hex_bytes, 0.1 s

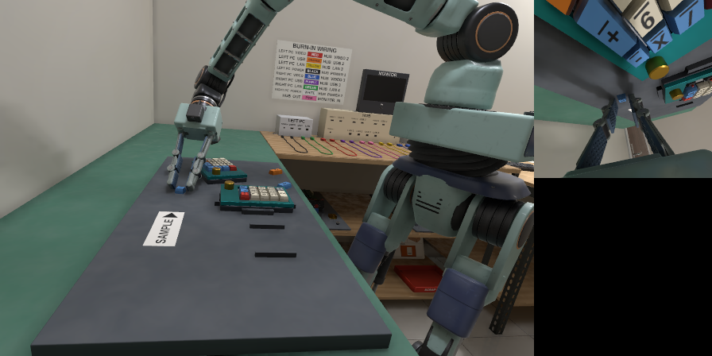R -159 207 621, -6 71 -71, 100 0 -8, 27. Camera 253, 3 29 96, 100 -10 0

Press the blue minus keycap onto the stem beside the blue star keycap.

7D38007D2800800800CEC
